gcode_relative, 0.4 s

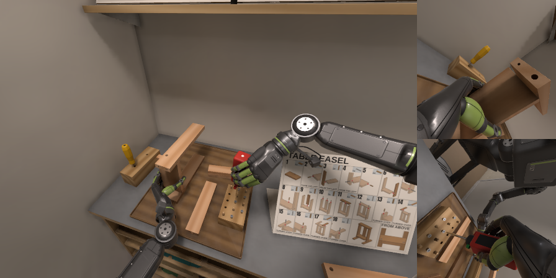R 426 -201 219, 50 48 -72, -75 66 -9, 36, tips 15 21 124, 21 72 125, 4 71 125, -13 69 121, -27 68 109. L 579 24 99, 81 -59 1, -59 -81 0, 86, tips 15 5 124, 21 -103 125, 4 -89 127, -13 -93 123, -29 -96 107. Base. Head -13 38. Camera 107 -21 633, 77 -17 -61, -22 -98 0

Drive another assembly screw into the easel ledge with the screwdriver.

T1 G91 G1 X0.0 Y0.0 Z0.0 A0.0 B0.0 C0.0 S21.1
T2 G91 G1 X0.0 Y0.0 Z0.0 A0.0 B0.0 C0.0 S71.3
